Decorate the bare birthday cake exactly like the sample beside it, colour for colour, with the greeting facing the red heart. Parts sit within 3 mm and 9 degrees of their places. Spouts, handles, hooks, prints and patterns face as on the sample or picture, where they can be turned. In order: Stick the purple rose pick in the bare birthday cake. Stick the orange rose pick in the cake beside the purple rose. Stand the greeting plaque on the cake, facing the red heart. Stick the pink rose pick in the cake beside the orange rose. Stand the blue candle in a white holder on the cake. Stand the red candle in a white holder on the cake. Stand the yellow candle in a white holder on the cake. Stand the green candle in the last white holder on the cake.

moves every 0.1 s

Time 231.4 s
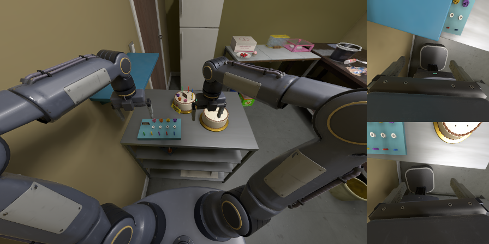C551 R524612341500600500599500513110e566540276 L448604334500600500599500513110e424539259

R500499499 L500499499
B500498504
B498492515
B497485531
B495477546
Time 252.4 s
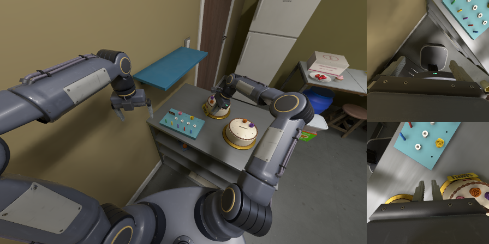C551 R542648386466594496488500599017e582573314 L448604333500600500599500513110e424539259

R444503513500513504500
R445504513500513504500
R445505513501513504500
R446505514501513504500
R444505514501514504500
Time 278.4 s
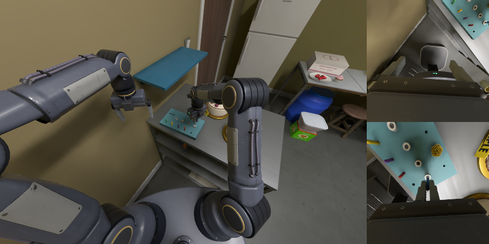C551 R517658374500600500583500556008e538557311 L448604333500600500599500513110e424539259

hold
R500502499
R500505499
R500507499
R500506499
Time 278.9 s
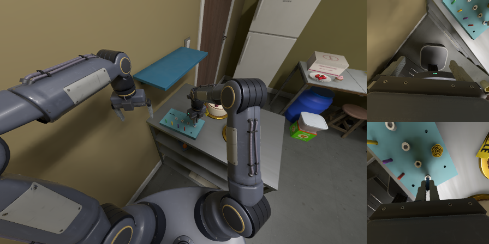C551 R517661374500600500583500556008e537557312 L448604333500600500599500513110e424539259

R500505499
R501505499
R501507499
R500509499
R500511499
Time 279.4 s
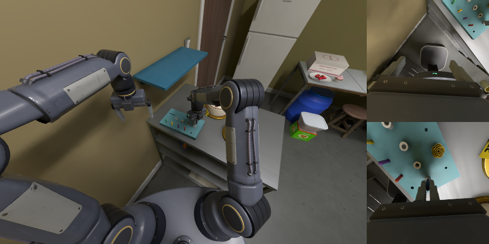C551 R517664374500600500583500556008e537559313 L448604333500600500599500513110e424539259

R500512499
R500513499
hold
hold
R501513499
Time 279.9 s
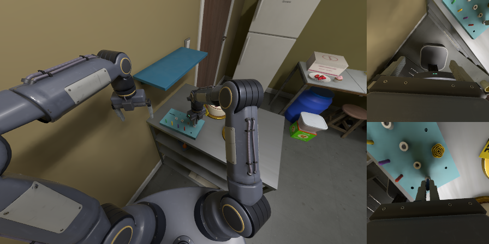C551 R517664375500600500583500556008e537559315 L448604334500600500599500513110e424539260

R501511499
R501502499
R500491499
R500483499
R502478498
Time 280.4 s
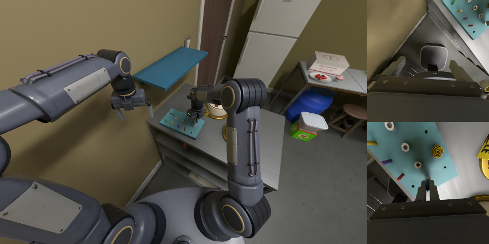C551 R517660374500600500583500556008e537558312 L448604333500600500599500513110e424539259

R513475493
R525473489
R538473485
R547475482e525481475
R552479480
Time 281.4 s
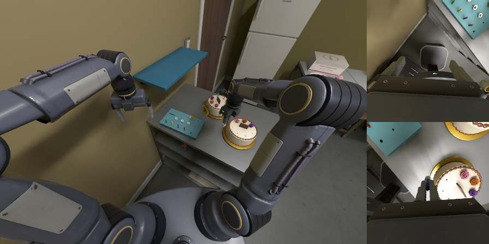C551 R561640357500600500583500556008e560544289 L448604334500600500599500513110e424539259

R553492479
R548497481
R536504486
R521510492
R509508496
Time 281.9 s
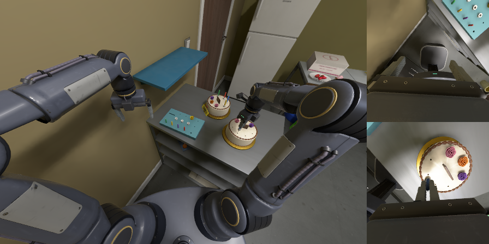C551 R579641351500600500583500556008e567543283 L448604334500600500599500513110e424539259

R502503498
hold
hold
hold
hold
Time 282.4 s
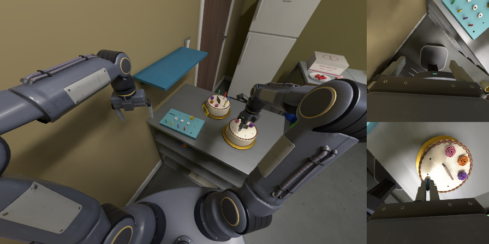C551 R579641351500600500583500556008e567543284 L448604334500600500599500513110e424539259

hold
R499499499
hold
R499499499
hold
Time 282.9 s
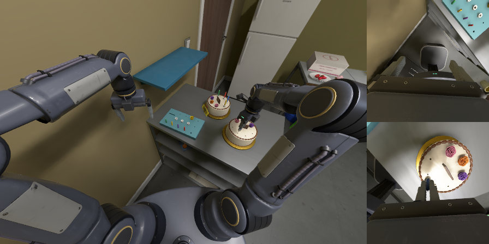C551 R579641351500600500583500556008e567543284 L448604334500600500599500513110e424539259

hold
R499503500
R499507500
R499509499
R500508499
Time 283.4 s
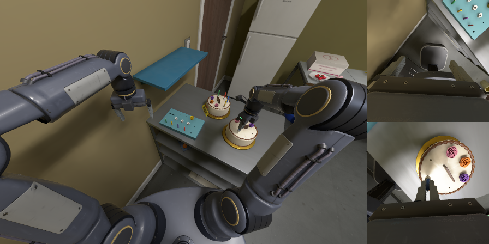C551 R579644351500600500583500556008e567544285 L448604334500600500599500513110e424539259

R500509499
R499511499
R499513499
R500514499
R500510499
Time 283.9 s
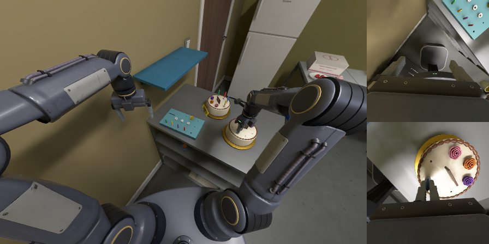C551 R579650351500600500583500556008e567545288 L448604334500600500599500513110e424539259

hold
hold
hold
R499501499500500500512
hold
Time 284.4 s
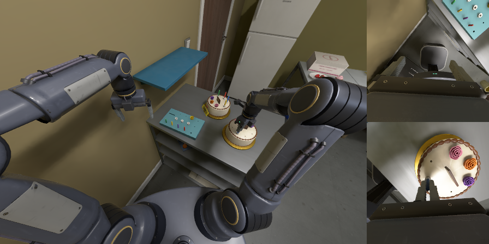C551 R579651351500600500583500556008e567545289 L448604334500600500599500513110e424539259

hold
hold
hold
hold
R500494499
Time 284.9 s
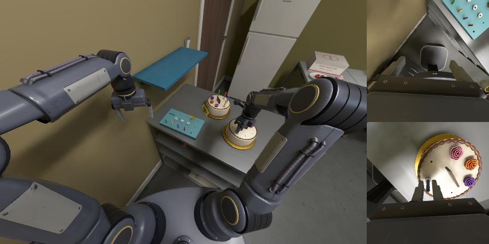C551 R578651351500600500583500556020e567545289 L448604334500600500599500513110e424539259

R500487499
R500477499
R500470499
R491470501501500501500
R475479504502500501500
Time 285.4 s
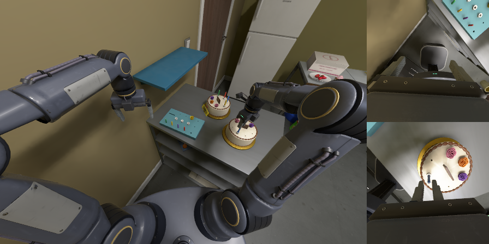C551 R576639351499600501583500556020e567543283 L448604334500600500599500513110e424539259

R458490508503500502500
R447498510503500502500
R443504511503500502500
R442508511503500502500
R442510510503500503500
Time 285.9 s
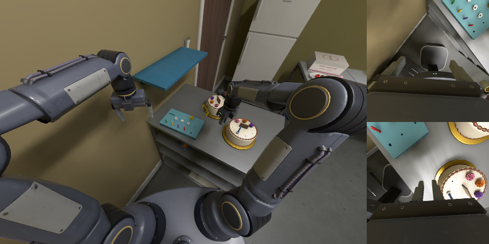C551 R549640357497600506583499556020e562542285 L448604334500600500599500513110e424539259

R442511510503500503500e477503516
R441512511504500503500
R443513511504500502500
R444514510504500502500
R443516510503500503500
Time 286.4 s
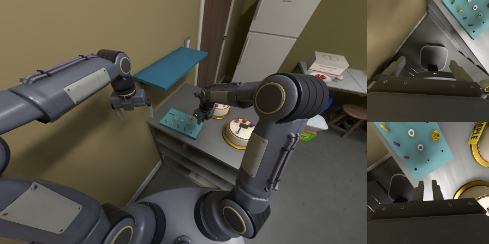C551 R520647363493599512583499556020e549544294 L448604334500600500599500513110e424539259

R446518511503500503500
R449520510504500503500
R459520507504500502500
R472520504503500502500
R488514503
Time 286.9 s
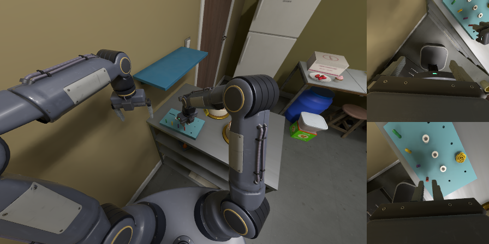C551 R499657367489598517583500556020e535550303 L448604333500600500599500513110e424539259

R496507501501500501500
hold
hold
hold
hold
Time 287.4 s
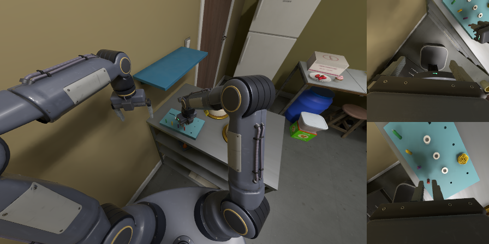C551 R499658367489598517583500556020e534551304 L448604333500600500599500513110e424539259

R501500499
R502500499
hold
hold
hold
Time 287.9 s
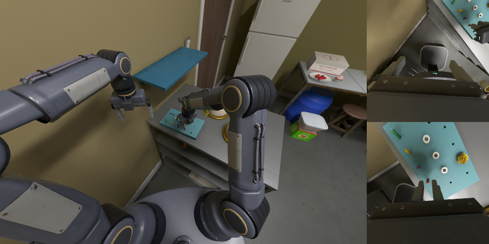C551 R499658367489598517583500556020e535551304 L448604333500600500599500513110e424539259

R500507499
R500515499
R500522498
R500523499
R500518498
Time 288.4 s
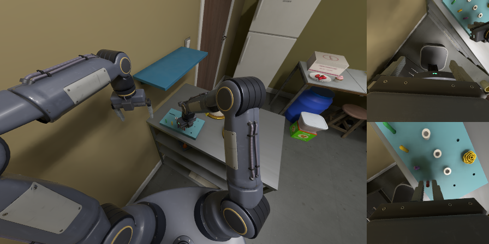C551 R499667367489598517583500556020e533554307 L448604333500600500599500513110e424539259

R501511499
R501504499
hold
hold
R500499499500500500481
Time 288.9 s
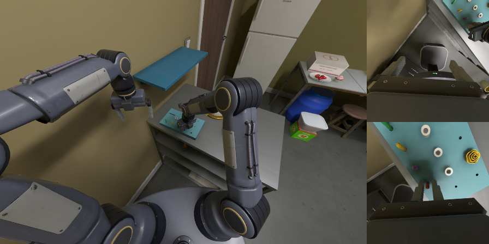C551 R499669367489598517583500556020e532555309 L448604333500600500599500513110e424539259

hold
hold
hold
hold
hold
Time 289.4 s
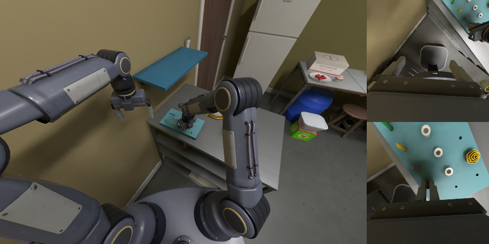C551 R499669367489598517583500556007e532555309 L448604333500600500599500513110e424539259

R501497499
R501493499
R500487499
R500483499
R503478504
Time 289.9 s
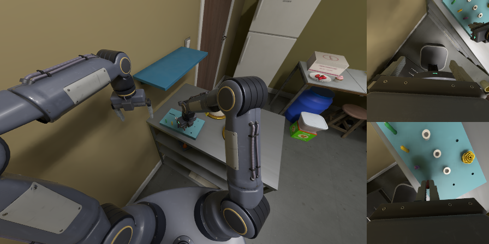C551 R499664367489598517583500556007e533553307 L448604333500600500599500513110e424539259

R507474512
R512474522
R517480529
R516491528
R510505517
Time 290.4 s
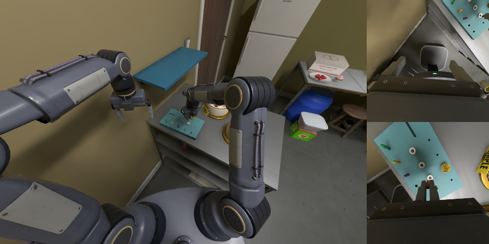C551 R505655379489598517583500556007e538554308 L448604333500600500599500513110e424539259

R504511506
hold
hold
R500499499
hold
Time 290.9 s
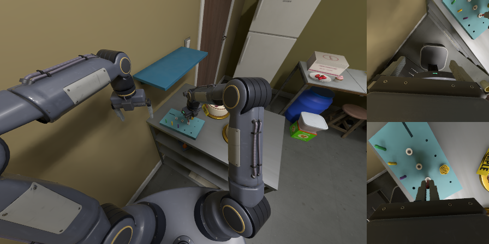C551 R506658380489598517583500556007e538556310 L448604333500600500599500513110e424539259

R500501500
R499505500
R499507500
R500507499
R500505499
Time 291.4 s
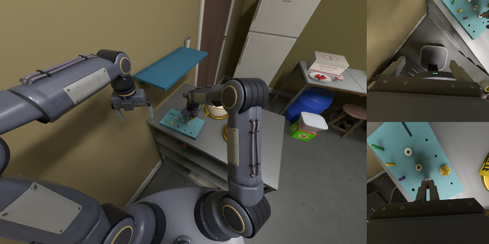C551 R506661380489598517583500556007e537557311 L448604333500600500599500513110e424539259

R500505499
R500506499
R500508499
R500510499
R500512500
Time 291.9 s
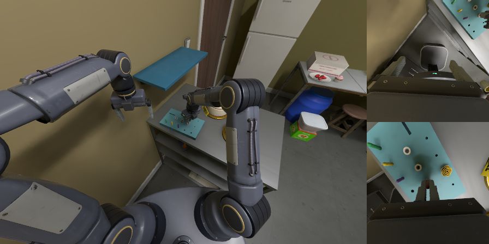C551 R506663380489598517583500556007e537558313 L448604334500600500599500513110e424539259

R500514500
hold
hold
hold
hold
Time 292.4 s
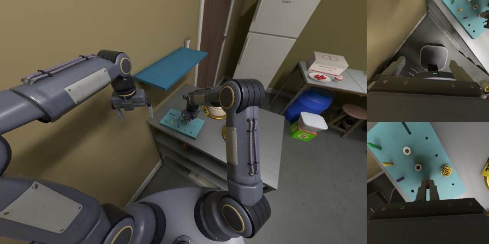C551 R505663381489598517583500556007e537558314 L448604334500600500599500513110e424539260

R500503499
R501493499
R500485499
R501477498
R506470496
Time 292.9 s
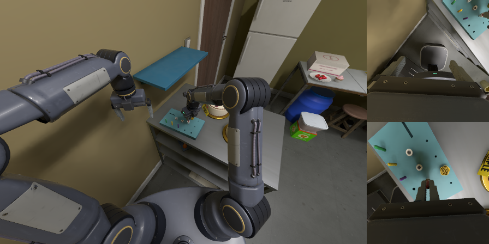C551 R506657380489598517583500556007e538556310 L448603333500600500599500513110e424539259

R513465494
R524462490
R533462486
R540464483
R542467481
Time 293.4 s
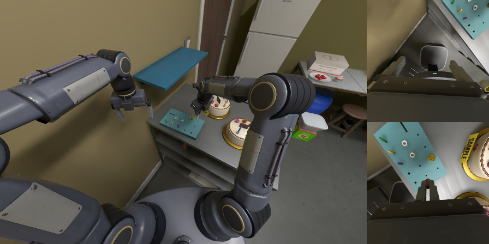C551 R521638374488598518583500556007e549547298 L448604333500600500599500513110e424539259

R544472481
R545475481500500500500
R547478481
R548479480
R548482479
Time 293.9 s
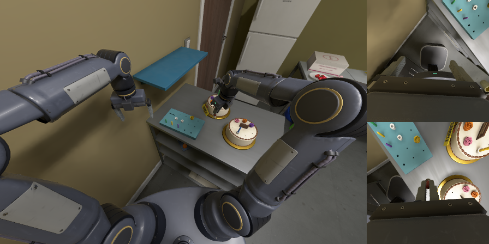C551 R544626364488598518583500556007e562542283 L448604334500600500599500513110e424539259

R549484479
R550488479
R551492479
R551497478
R551502478
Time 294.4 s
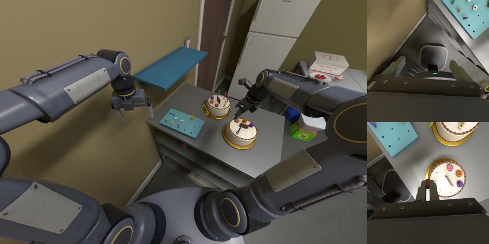C551 R570622354488598518583500556007e570540270 L448604334500600500599500513110e424539259

R548511479
R545520481
R534530486
R524537489
R512534494
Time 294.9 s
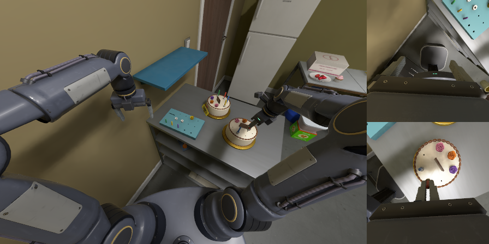C551 R589636347488598517583500556007e572541271 L448604334500600500599500513110e424539259

R505525496
R500512499
hold
hold
hold
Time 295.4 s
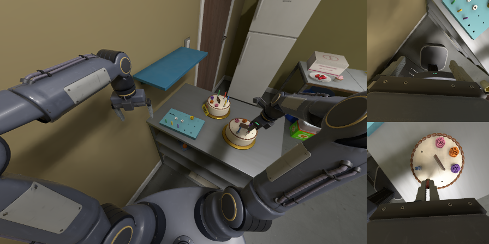C551 R589641346488598517583500556007e572542274 L448604334500600500599500513110e424539259

R500499499
hold
R499502499
R498505499
R498507499
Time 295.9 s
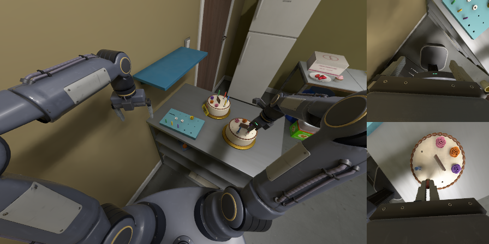C551 R589643346488598517583500556007e572542275 L448604334500600500599500513110e424539259

R499508499
R500510499
R500511499e497501510
R499513499
R499514499
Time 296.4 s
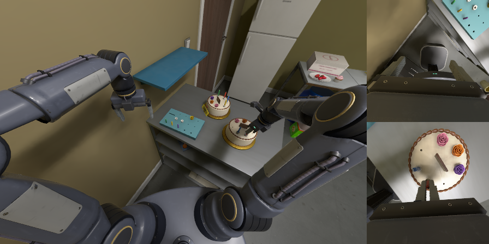C551 R589649346488598517583500556007e572543279 L448604334500600500599500513110e424539259

R500510499
hold
hold
hold
hold
